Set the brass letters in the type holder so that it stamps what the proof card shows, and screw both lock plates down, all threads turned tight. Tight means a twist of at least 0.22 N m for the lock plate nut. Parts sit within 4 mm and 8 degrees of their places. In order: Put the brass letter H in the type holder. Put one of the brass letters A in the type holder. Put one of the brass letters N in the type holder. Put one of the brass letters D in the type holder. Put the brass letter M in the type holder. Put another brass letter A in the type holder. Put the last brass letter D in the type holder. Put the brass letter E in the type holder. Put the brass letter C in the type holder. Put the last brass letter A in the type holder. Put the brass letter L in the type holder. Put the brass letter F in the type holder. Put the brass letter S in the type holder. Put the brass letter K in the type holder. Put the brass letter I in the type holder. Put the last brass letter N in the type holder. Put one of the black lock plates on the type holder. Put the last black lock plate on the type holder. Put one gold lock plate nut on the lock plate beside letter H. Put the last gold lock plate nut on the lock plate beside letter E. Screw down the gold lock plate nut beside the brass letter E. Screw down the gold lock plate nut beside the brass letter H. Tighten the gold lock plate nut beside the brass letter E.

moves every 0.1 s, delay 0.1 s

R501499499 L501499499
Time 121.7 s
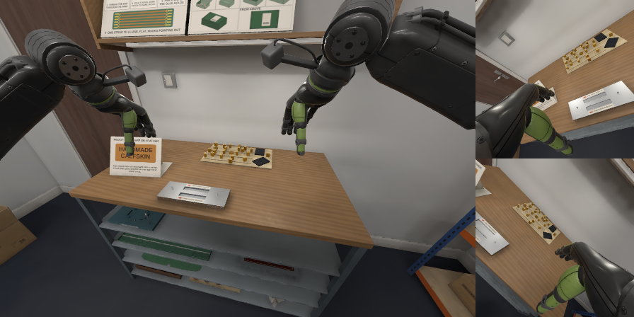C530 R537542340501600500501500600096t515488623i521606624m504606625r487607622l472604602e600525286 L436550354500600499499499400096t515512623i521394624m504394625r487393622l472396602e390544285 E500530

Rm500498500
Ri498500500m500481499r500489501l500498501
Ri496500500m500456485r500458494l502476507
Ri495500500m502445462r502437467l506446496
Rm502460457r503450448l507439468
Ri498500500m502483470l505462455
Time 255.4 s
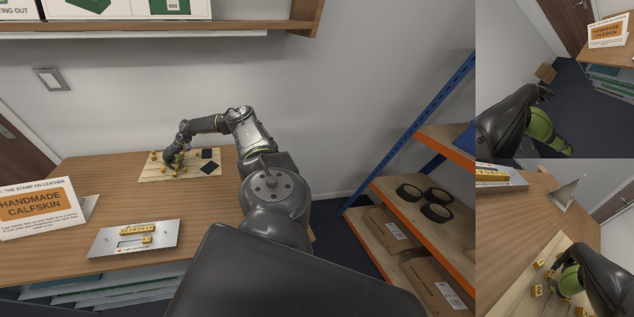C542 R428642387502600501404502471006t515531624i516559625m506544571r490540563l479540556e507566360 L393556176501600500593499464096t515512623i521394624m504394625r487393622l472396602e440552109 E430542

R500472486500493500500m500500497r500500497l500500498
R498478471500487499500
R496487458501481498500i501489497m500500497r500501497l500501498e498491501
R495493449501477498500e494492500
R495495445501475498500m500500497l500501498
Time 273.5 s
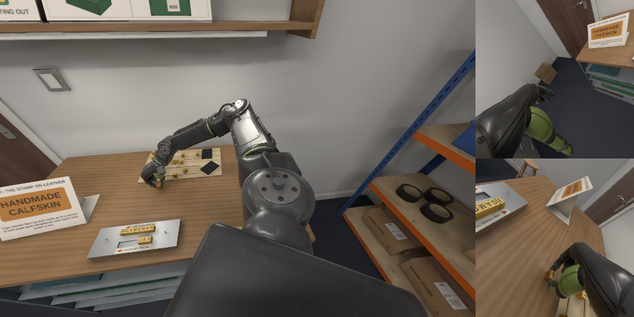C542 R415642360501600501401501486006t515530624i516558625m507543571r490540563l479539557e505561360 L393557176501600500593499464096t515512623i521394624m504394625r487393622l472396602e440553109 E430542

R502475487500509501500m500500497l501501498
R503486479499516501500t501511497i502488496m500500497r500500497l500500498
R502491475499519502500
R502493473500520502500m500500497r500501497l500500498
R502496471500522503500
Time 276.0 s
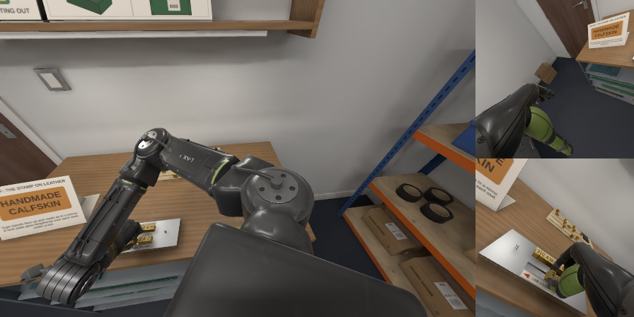C542 R416638302498598518488482598006t515530624i516558626m507545563r490542556l478542551e454567329 L393556176501600500593499464096t515512623i521394624m504394625r487393622l472396602e440552110 E430542

R504503503500499501500
R503502502
R502502501
R502501499
R501500498499500500500
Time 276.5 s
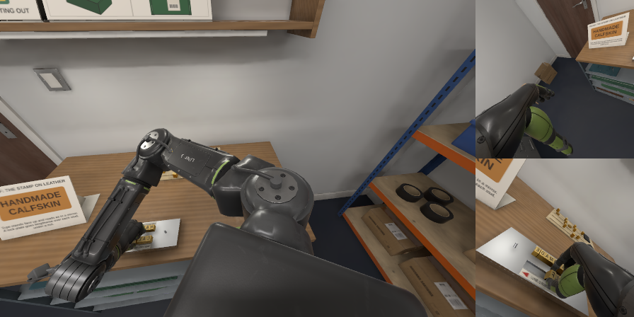C542 R417640302497598518488482598006t515530624i516558626m507545563r490542556l478542551e454568330 L393556176501600500593499464096t515512623i521394624m504394625r487393622l472396602e440552110 E430542

R501499498498500500500
R502500500496500499500
R502501501493500499500
R502502502491500499500
R502503503491500499500
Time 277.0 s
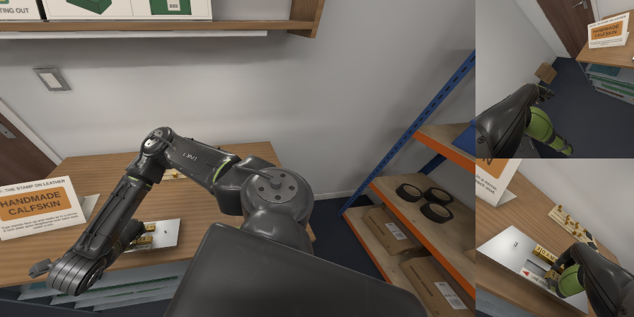C542 R417641302498599511488489599006t515531624i516559626m507545563r490542556l478542551e456568332 L393556176501600500593499464096t515512623i521394624m504394625r487393622l472396602e440552110 E430542

R502502503492499499500
hold
hold
R502500500t502509498i502489497r500501500
Rt501504499i501495499
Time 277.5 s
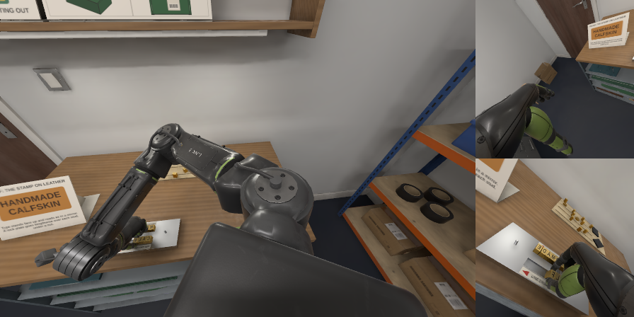C542 R418641303499600503487497599006t516531624i516559626m507545563r490542556l478542551e460568336 L393556176501600500593499464096t515512623i521394624m504394625r487393622l472396602e440552109 E430542

R502500498t500499500i500501500r500499500
R502498497t499497500i499502499r500499500
R502493497t499494500i499503499
R502487502500498500500t499491500i499511499m500500502r500499504l500498503
R504484517500488500500t500494500i500511499m500499507l500499503
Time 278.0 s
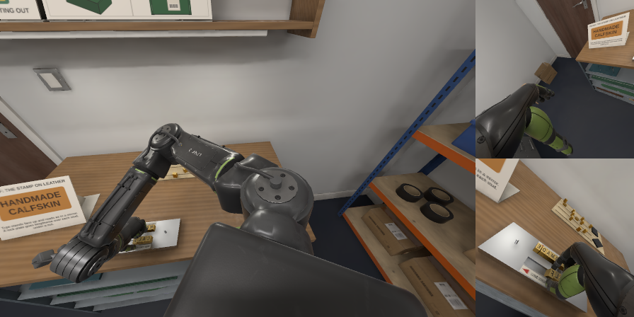C542 R418640302500600503487497599013t515527624i515564626m507545563r490542556l478542551e459568336 L393556176501600500593499464096t515512623i521394624m504394625r487393622l472396602e440552110 E430542

R507485533500477500500i500508499m500500505r500499507l501498506e532476532
R510490542499470500500i500501500m500500506l501499503e548475540
R511494544499467500500m500500505r500500504e558482539
R511497544499467501500r500500502l500500502e564487533
R510498544499467501500i500499500r500500502
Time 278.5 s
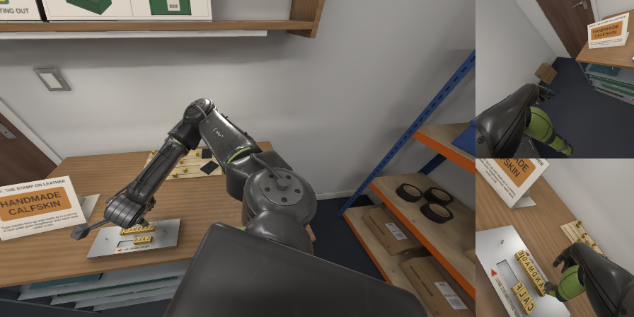C542 R422635320499600501442499581021t515522624i515572625m507544572r490541564l479540556e479558352 L393556176501600500593499464096t515512623i521394624m504394625r487393622l472396602e440552109 E430542

R510499544500466500500m499500501
R510501543500467500500r500500501l500500502
R509500540500470500500m500500501e554504506
R509500538500472500500
R507500534500475501500
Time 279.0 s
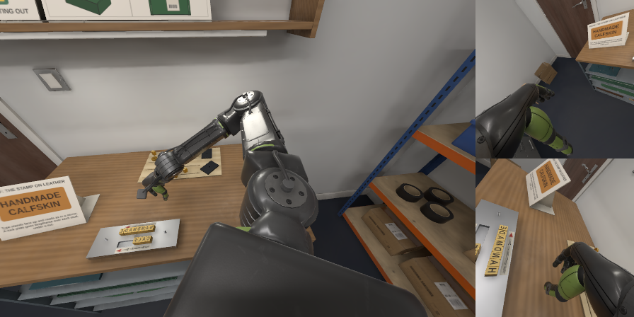C542 R427635343500600500406500534021t515522624i515572625m506544574r490541566l478539559e513555361 L393556176501600500593499464096t515512623i521394624m504394625r487393622l472396602e440552109 E430542

R505498528500479501500
R505499524500482500500
R505500523500483500500
R505500524501482500500
R506500524501482500500
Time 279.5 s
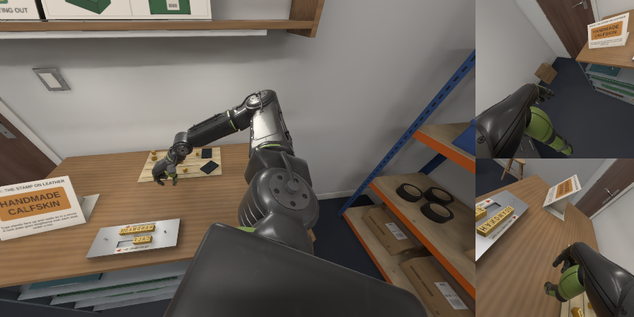C542 R430636358500600499400500497021t515522624i515572625m507544574r490541566l478540559e522555361 L393556176501600500593499464096t515512623i521394624m504394625r487393622l472396602e439552109 E430542

R506500524500481500500e499510500 Le500500499
R506500525500480500500e494512500
R507500530501476499500e486511500 Le499502500
R507500535501471500500
R508500536500471500500
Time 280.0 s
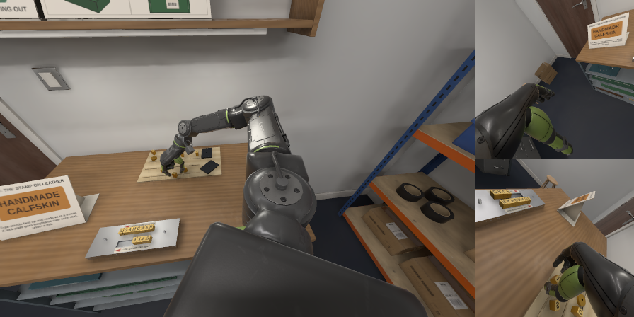C542 R434635373502600500409502458021t515522624i515572625m507544574r490541566l478540559e519559361 L393555176501600500593499464096t515512623i521394624m504394625r487393622l472396602e439552109 E430542

R507500534500473500500
R506500526501479500500
R505500517501486500500
R503499509501492500500
hold
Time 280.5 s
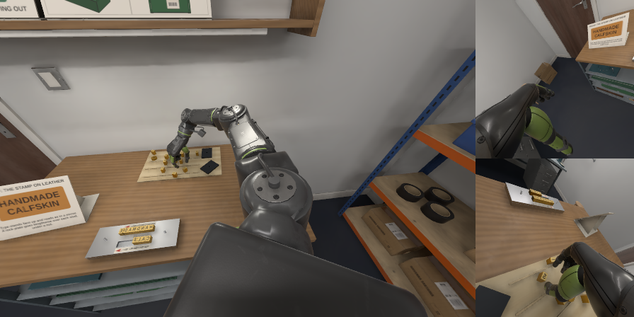C542 R437636387501600500432501426021t515522624i515572625m507544574r490541566l478540559e502565359 L393556176501600500593499464096t515512623i521394624m504394625r487393622l472396602e439552109 E430542

R501498500
hold
R501499500t500501500i500498500
R502504498500499500500t500504500i500495500
R504511496500498500500
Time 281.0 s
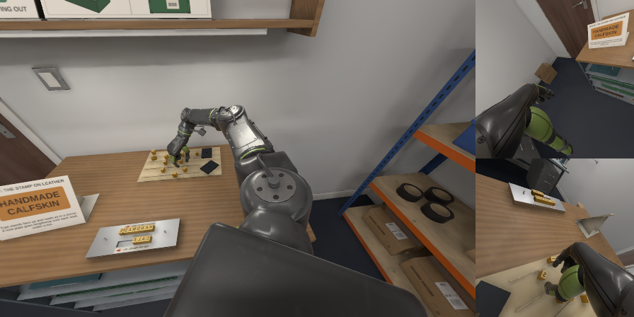C542 R437636388501600501433501425020t515523624i515571625m507544574r490541566l478540559e500566359 L393556176501600500593499464096t515512623i521394624m504394625r487393622l472396602e439552109 E430542

R504515496t500503500i500495500
R503514497500499500500t499503500i500495500
R501509499i500495500
R501504499t500503500i501495500
Rt500503500i500495500
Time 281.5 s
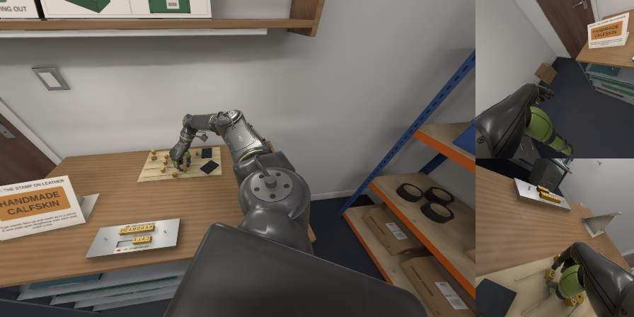C542 R438643386501600500435501424011t515527624i515563625m507544574r490541566l478540559e499569358 L393556176501600500593499464096t515512623i521394624m504394625r487393622l472396602e439552109 E430542

Rt500504500i500495500
R501498500t500504500i500495500
Rt500501500i500497499
R500494499t501505498i501493497m500500499r500500499l501500499
R500488499t501510497i502490496m500500497r500500497l501500497
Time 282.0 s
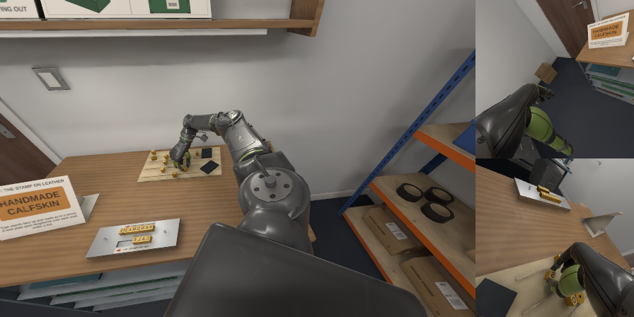C542 R438643386501600500435501424008t515529625i516559626m507544574r490541566l478540559e499569358 L393556176501600500593499464096t515512623i521394624m504394625r487393622l472396602e439552109 E430542

R500479496500503500500t501512497i501490497
R499472491500507500500i502490497m500500497r500500497l501500497
R496475482499514501500m500500497r500500497
R493484471499522501500m500500497l500500498
R491491464499527502500m500500497r500500497l500500498
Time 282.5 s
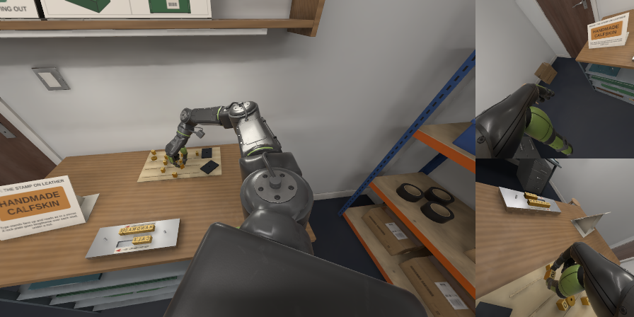C542 R437632381501600500424501435006t515531624i516559625m507544570r490540561l479540555e509563360 L393556176501600500593499464096t515512623i521394624m504394625r487393622l472396602e439552109 E430542

R490494461498530503500
R491496462498529503500m500500497r500501497l500501498
R492497467498524502500
R493498471499521502500t502510497m500500497l500501498
R493499473499520502500m500500497r499501498
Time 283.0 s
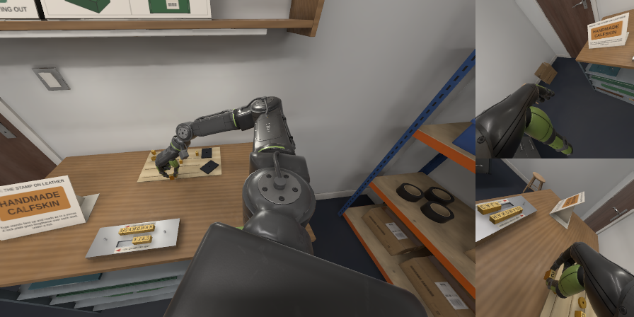C542 R431631362497600499402497480006t515531624i516559626m507544566r491541558l479541552e525559360 L393556176501600500593499464096t515512623i521394624m504394625r487393622l472396602e439552110 E430542

R494499474499519502500
R494499475500518502500
R494499476500519502500
R494499474500521501500
R492499470500523501500
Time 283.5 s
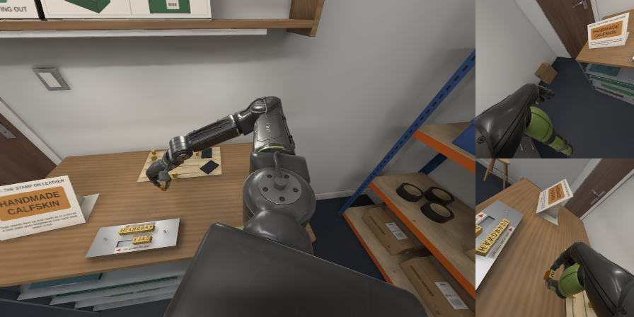C542 R427631349493600501401493516006t516531624i516559626m507544563r490542556l478541551e525559360 L393556176501600500593499464096t515512623i521394624m504394625r487393622l472396602e439552110 E430542

R490499467501526502500
R489499463501529503500
R488499460501532503500e439512493
R488500458502533502500e427515485
R488500458502533501500e423518475
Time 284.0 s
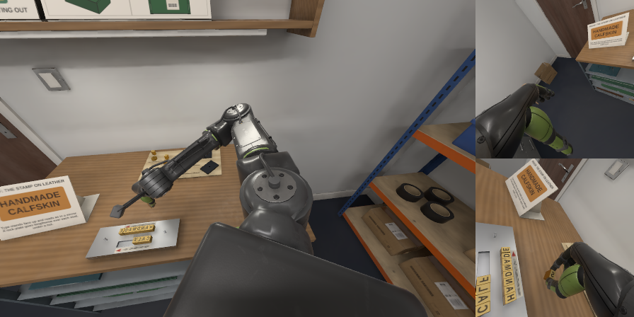C542 R421631329490599507423488563006t516531624i516559626m507544563r490542556l478541551e505565360 L393556176501600500593499464096t515512623i521394624m504394625r487393622l472396602e439553110 E430542

R489501458502533500500e424520465
R489501458503532500500e429520457
R489503458503532500500e434511451
R490505461502530500500e440492449
R493508473502521500500e458486460
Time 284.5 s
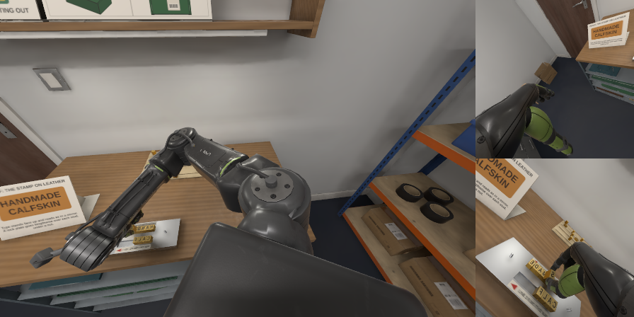C542 R414633307495599516473484595006t516531624i516559626m507544563r490542556l478541551e466574341 L393556176501600500593499464096t515512623i521394624m504394625r487393622l472396602e440553110 E430542

R497513487501511499500e478492476
R500512496500505499500e489496487
R501508500e495497494
Re498498498
R501500500
